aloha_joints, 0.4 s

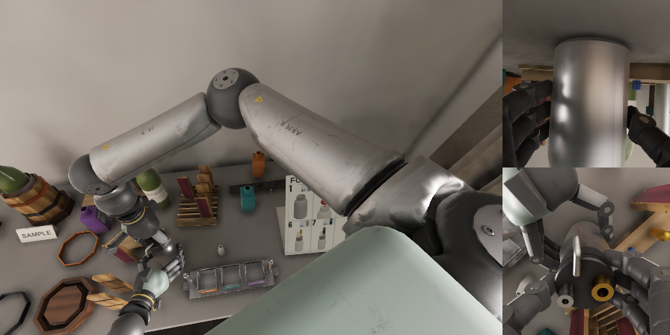R joints 91 -4 -110 83 -70 3 145, 473 81 167, 1 -1 -100, 84 54 0, 52, tips 0 -36 145, 23 24 146, 0 34 146, -23 26 146. L joints -2 42 -57 107 19 -13 -62, 466 79 66, 77 -50 -40, 54 84 0, 67, tips 0 45 145, 23 -39 146, 0 -40 146, -23 -37 146. Torso joints 841. Base. Head -30 50. Camera 121 -37 784, 55 -32 -77, -50 -87 0
[-0.028, 0.737, -1.004, 1.862, 0.340, -0.220, -1.082, 0.53, 0.000, 0.045, 0.145, 0.023, -0.039, 0.146, 0.000, -0.040, 0.146, -0.023, -0.037, 0.146, 1.594, -0.076, -1.924, 1.444, -1.228, 0.059, 2.527, 0.41, 0.000, -0.036, 0.145, 0.023, 0.024, 0.146, 0.000, 0.034, 0.146, -0.023, 0.026, 0.146, 0.841, 0.000, 0.000, 0.000, -0.524, 0.872]

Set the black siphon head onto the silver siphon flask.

[-0.030, 0.735, -1.005, 1.860, 0.346, -0.218, -1.089, 0.41, 0.000, 0.014, 0.138, 0.023, -0.021, 0.143, 0.000, -0.021, 0.143, -0.023, -0.021, 0.142, 1.562, -0.072, -1.885, 1.426, -1.271, 0.026, 2.777, 0.30, 0.000, -0.028, 0.144, 0.023, 0.021, 0.146, 0.000, 0.030, 0.146, -0.023, 0.021, 0.145, 0.841, 0.000, 0.000, 0.000, -0.524, 0.872]
